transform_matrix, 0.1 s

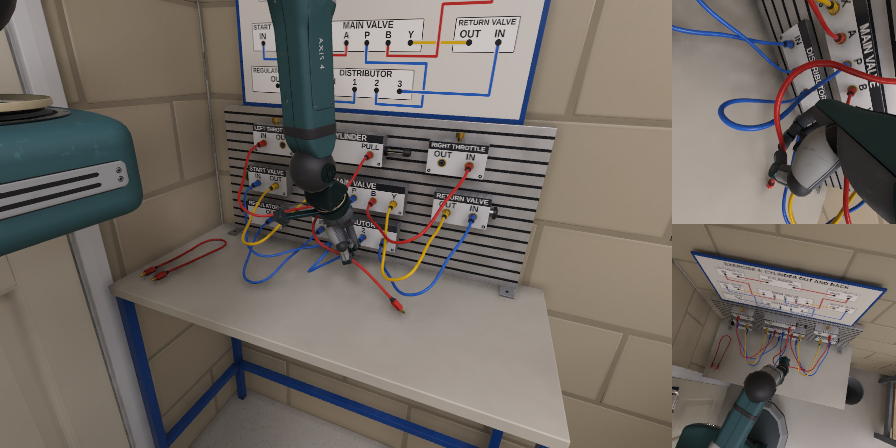R 529 -123 103, -2 -38 -92, 95 29 -14, 0, tips 18 36 107, 20 53 109, 6 44 73. Camera -59 -391 466, 81 43 -39, 47 -88 2
matrix: -0.320 0.947 -0.023 0.529 0.877 0.287 -0.384 -0.123 -0.357 -0.143 -0.923 0.103; gripper: 0.000; thumb: 0.018 0.036 0.107; index: 0.020 0.053 0.109; middle: 0.006 0.044 0.073

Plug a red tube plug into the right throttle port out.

matrix: -0.320 0.947 -0.023 0.529 0.877 0.287 -0.385 -0.124 -0.358 -0.144 -0.923 0.103; thumb: 0.019 0.047 0.100; index: 0.021 0.041 0.101; middle: 0.006 0.044 0.070
